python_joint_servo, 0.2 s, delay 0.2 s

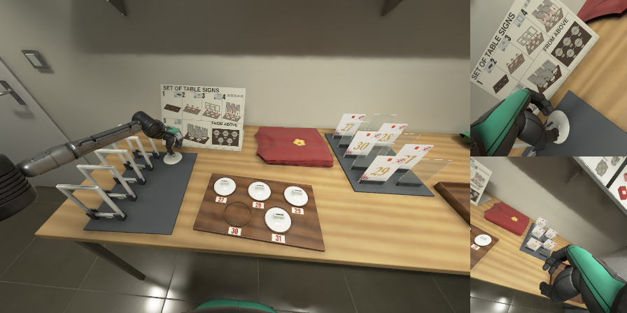R joints 100 121 -50 124 -77 94 -162, 239 -471 455, 1 0 -100, 98 -21 1, 22, tips 15 28 124, 24 65 125, 6 65 125, -10 40 66, -21 39 59. L joints 69 48 -79 71 58 -46 16, 637 315 91, 4 17 -98, -97 23 0, 32, tips 15 -23 125, 23 -70 126, 6 -70 126, -10 -40 66, -21 -39 59. Torso joints 354. Base. Head 4 41. Camera 98 6 568, 73 6 -68, 8 -100 0
right.servo_j([1.741, 2.110, -0.881, 2.156, -1.351, 1.647, -2.834])
right.gripper.move(0.022)
right.move_thumb(0.015, 0.028, 0.124)
right.move_index(0.024, 0.065, 0.125)
right.move_middle(0.006, 0.065, 0.125)
right.move_ring(-0.010, 0.040, 0.066)
right.move_little(-0.021, 0.039, 0.059)
left.servo_j([1.212, 0.830, -1.376, 1.235, 1.013, -0.798, 0.275])
left.gripper.move(0.032)
left.move_thumb(0.015, -0.023, 0.125)
left.move_index(0.023, -0.070, 0.126)
left.move_middle(0.006, -0.070, 0.126)
left.move_ring(-0.010, -0.040, 0.066)
left.move_little(-0.021, -0.039, 0.059)
torso.move(0.354)
base.move(0.000, 0.000, 0.000)
head.move(0.076, 0.719)

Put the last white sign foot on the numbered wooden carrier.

right.move_index(0.024, 0.065, 0.126)
right.move_middle(0.006, 0.066, 0.125)
left.servo_j([1.220, 0.784, -1.343, 1.045, 1.133, -0.756, 0.073])
left.move_little(-0.022, -0.039, 0.059)
